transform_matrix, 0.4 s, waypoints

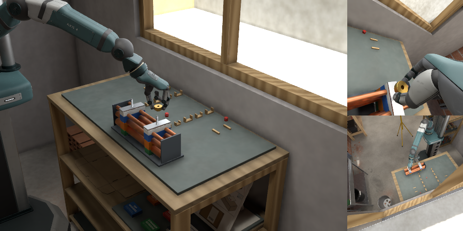R 558 509 187, 0 0 -100, 71 70 0, 14, tips 15 26 124, 15 65 125, 7 45 62. Base. Camera 1665 -189 853, -73 50 -47, 57 82 -1
matrix: -0.699 0.715 0.003 0.558 0.715 0.699 0.003 0.509 0.000 0.004 -1.000 0.187; gripper: 0.014; thumb: 0.015 0.026 0.124; index: 0.015 0.065 0.125; middle: 0.007 0.045 0.062
base: 0.000 0.000 0.000

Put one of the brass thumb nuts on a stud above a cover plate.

matrix: -0.674 0.739 0.003 0.577 0.739 0.674 0.003 0.491 0.000 0.004 -1.000 0.189; gripper: 0.000; thumb: 0.016 0.036 0.121; index: 0.017 0.056 0.123
